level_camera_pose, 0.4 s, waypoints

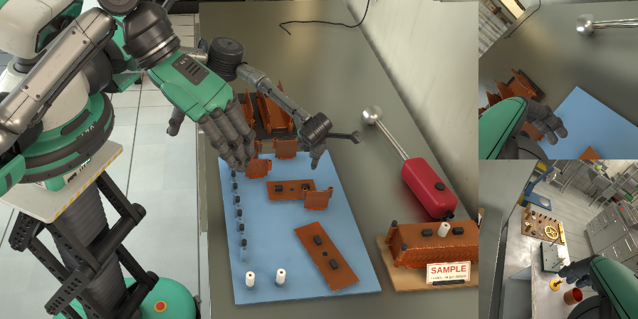R -37 413 483, 0 100 0, 90 0 -43, 96, tips 15 -12 123, 21 106 124, 4 106 125, -13 107 122, -28 104 102. L 222 865 936, 0 100 1, -18 1 -98, 31, tips 15 -24 124, 24 -70 126, 6 -70 125, -10 -41 66, -21 -39 59. Base. Camera 990, 1 68 73, 100 -1 0
R491603371500600500590500457096t500500500i500500500m500500500r500500500l500500500 L556716484500600501482501402031t500500500i500500500m500500500r500500500l500500500 B500500500

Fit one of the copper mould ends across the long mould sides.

L557720465500600500505500400031m500501500
